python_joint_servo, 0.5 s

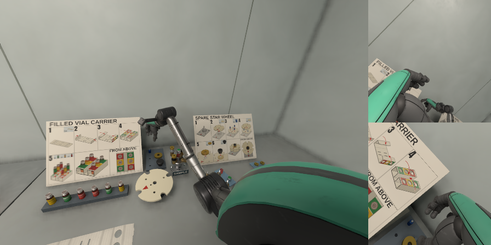R joints 40 23 4 92 18 -82 2, 618 -373 1029, 17 -3 -99, 98 -12 17, 42, tips 15 18 124, 24 75 125, 6 76 126, -10 41 67, -21 39 60. L joints 36 24 4 112 99 -66 48, 461 109 1292, -24 -97 1, -95 23 -19, 96, tips 15 12 123, 21 -106 124, 4 -106 125, -13 -107 122, -28 -104 102. Torso joints 297. Base. Head -46 22. Camera 99 -67 1386, 62 -67 -41, -71 -70 5
right.servo_j([0.696, 0.402, 0.078, 1.606, 0.315, -1.439, 0.034])
right.gripper.move(0.042)
right.move_thumb(0.015, 0.018, 0.124)
right.move_index(0.024, 0.075, 0.125)
right.move_middle(0.006, 0.076, 0.126)
right.move_ring(-0.010, 0.041, 0.067)
right.move_little(-0.021, 0.039, 0.060)
left.servo_j([0.624, 0.411, 0.075, 1.963, 1.721, -1.152, 0.832])
left.gripper.move(0.096)
left.move_thumb(0.015, 0.012, 0.123)
left.move_index(0.021, -0.106, 0.124)
left.move_middle(0.004, -0.106, 0.125)
left.move_ring(-0.013, -0.107, 0.122)
left.move_little(-0.028, -0.104, 0.102)
torso.move(0.297)
base.move(0.000, 0.000, 0.000)
head.move(-0.798, 0.377)

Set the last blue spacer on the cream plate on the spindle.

right.servo_j([0.957, 0.362, -0.021, 0.949, 0.311, -1.200, -0.099])
right.move_ring(-0.010, 0.041, 0.066)
left.servo_j([0.624, 0.411, 0.075, 1.964, 1.722, -1.152, 0.832])
